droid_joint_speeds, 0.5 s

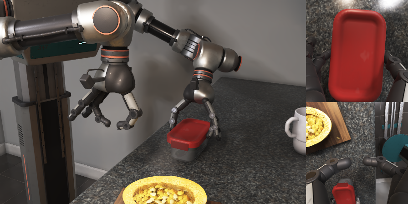R joints 81 27 -73 73 -106 102 25, 632 -172 1075, 3 -8 -100, -95 -31 -1, 19, tips 0 -19 129, 23 103 129, 0 18 131, -23 100 131. L joints 56 36 -59 84 -102 70 -122, 622 112 983, 19 -48 -86, -93 -36 0, 92, tips 0 57 145, 23 -79 144, 0 -53 147, -23 -79 145. Torso joints 788. Base. Camera 1180 -570 1365, -69 65 -32, 68 73 1

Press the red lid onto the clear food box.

[0.00, 0.00, 0.00, 0.00, 0.00, 0.00, 0.00, 0.85, 0.000, 0.000, 0.000, 0.000, 0.000, 0.000, 0.000, 0.000, 0.000, 0.000, 0.000, 0.000, 0.00, 0.00, 0.00, 0.00, 0.00, 0.00, 0.00, 0.25, 0.000, 0.036, -0.001, 0.000, -0.001, 0.001, 0.000, -0.053, 0.003, 0.000, 0.000, 0.000, 0.000, 0.000, 0.000, 0.000]
